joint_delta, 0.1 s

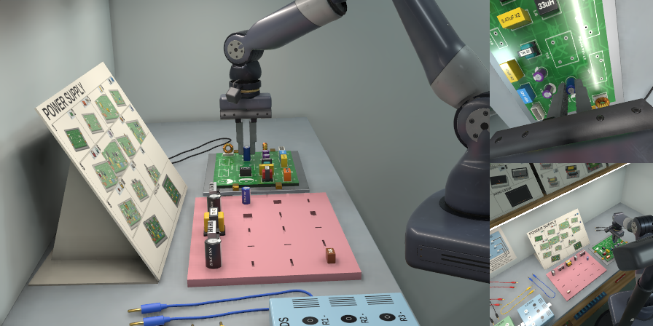R joints -4 41 75 0 63 -117, 566 39 42, 0 0 -100, 85 52 0, 15. Torso joints 455. Camera -205 1293 453, 50 -81 -29, -85 -52 -3

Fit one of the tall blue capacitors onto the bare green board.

R500502500500499500515
